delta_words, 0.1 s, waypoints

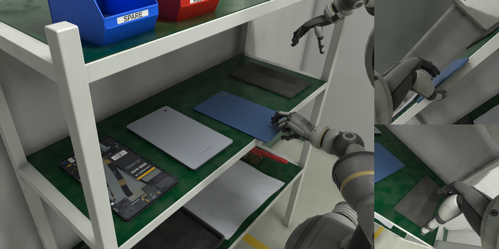R 403 398 1048, 0 100 0, -74 0 68, 81, tips 13 -10 103, 18 89 104, 3 90 105, -11 90 102, -24 88 86. L 279 557 798, -52 68 51, 47 73 -50, 41, tips 12 -12 104, 20 -65 105, 6 -67 105, -8 -34 55, -18 -32 50. Camera 565, 0 56 83, 100 -1 0

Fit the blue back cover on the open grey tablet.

R away 1 L left 4 down 2 away 8 tipaway 11 ccw 3 tipleft 11 close 13t500494500i500508500m500507500r500500499l500500500
